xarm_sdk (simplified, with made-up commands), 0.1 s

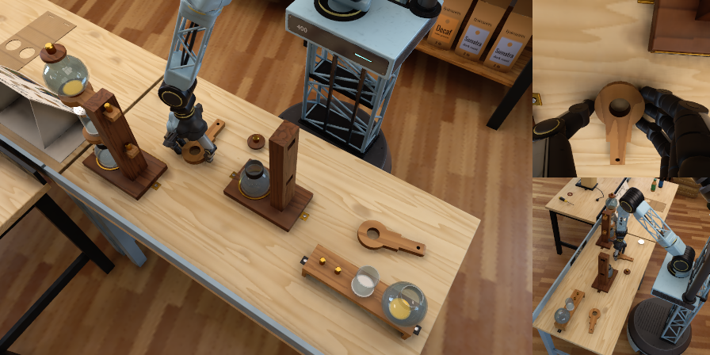R 572 -178 23, 0 -1 -100, 7 -100 1, 82, tips 0 -56 176, 30 40 178, 0 49 178, -30 38 178. Camera 1036 487 1116, -40 -33 -86, -61 80 -2
arm.set_servo_cartesian([571.6, -177.7, 23.2, 179.4, 0.0, 3.9])
arm.set_gripper_position(459)
arm.move_thumb(0.0, -56.2, 176.0)
arm.move_index(30.3, 40.5, 178.1)
arm.move_middle(0.0, 49.3, 178.0)
arm.move_ring(-30.3, 38.0, 178.1)

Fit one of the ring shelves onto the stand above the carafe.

arm.set_servo_cartesian([571.6, -177.3, 22.6, 179.5, 0.0, 3.9])
arm.set_gripper_position(414)
arm.move_thumb(0.0, -49.2, 175.5)
arm.move_index(30.3, 37.2, 177.6)
arm.move_middle(0.0, 45.3, 178.0)
arm.move_ring(-30.3, 33.7, 178.1)
